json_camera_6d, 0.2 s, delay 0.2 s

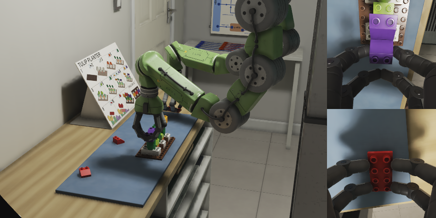R 43 5 1987, -2 94 35, 44 -30 84, 26, tips 18 -22 130, 18 20 130, -18 20 130, -18 -21 130. L -51 93 1576, -3 93 37, 97 11 -22, 24, tips 19 20 146, 18 -21 147, -18 -5 141, -18 4 141. Base. Camera 724, 1 -94 -34
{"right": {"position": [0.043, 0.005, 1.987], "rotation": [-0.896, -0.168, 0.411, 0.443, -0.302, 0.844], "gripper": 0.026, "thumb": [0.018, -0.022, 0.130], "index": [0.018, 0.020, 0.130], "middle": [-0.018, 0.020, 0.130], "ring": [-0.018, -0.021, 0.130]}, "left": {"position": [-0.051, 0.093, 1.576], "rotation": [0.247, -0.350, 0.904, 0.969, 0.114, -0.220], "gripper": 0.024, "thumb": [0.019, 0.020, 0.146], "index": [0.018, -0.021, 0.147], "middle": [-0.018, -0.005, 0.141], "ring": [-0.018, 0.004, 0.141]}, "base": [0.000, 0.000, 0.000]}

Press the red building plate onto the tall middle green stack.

{"right": {"position": [0.041, -0.011, 1.972], "rotation": [-0.880, -0.177, 0.441, 0.475, -0.295, 0.829], "gripper": 0.011, "thumb": [0.018, -0.019, 0.129], "index": [0.018, 0.014, 0.128], "middle": [-0.018, 0.011, 0.125], "ring": [-0.018, -0.010, 0.125]}, "left": {"position": [-0.051, 0.094, 1.576], "rotation": [0.244, -0.340, 0.908, 0.970, 0.106, -0.221], "gripper": 0.026, "thumb": [0.018, 0.022, 0.146], "index": [0.018, -0.023, 0.147], "middle": [-0.018, -0.006, 0.141], "ring": [-0.018, 0.005, 0.141]}, "base": [0.000, 0.000, 0.000]}
